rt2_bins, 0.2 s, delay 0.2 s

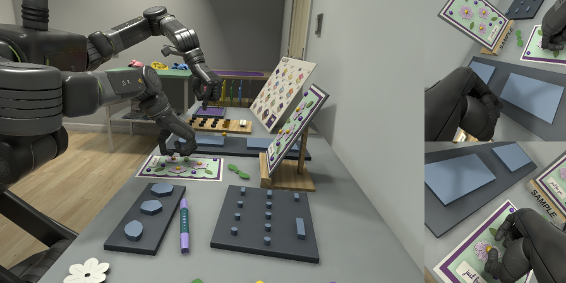R 457 -65 14, -13 3 -99, 93 36 -11, 6, tips 18 31 107, 18 62 108, 7 43 74, -10 40 66, -21 40 59. L 503 138 113, 0 -1 -100, -82 57 -1, 0, tips 21 -44 80, 18 -46 124, 7 -44 75, -10 -40 66, -22 -39 60. Base. Camera 644 -815 325, -11 94 -32, 99 13 3

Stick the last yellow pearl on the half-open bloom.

0 127 128 127 128 128 128 239 128 128 128 128 128 128 128 128 128 128 128 128 128 128 128 128 128 128 128 128 128 255 128 128 128 128 128 128 128 128 128 128 128 128 128 128 128 128 128 128
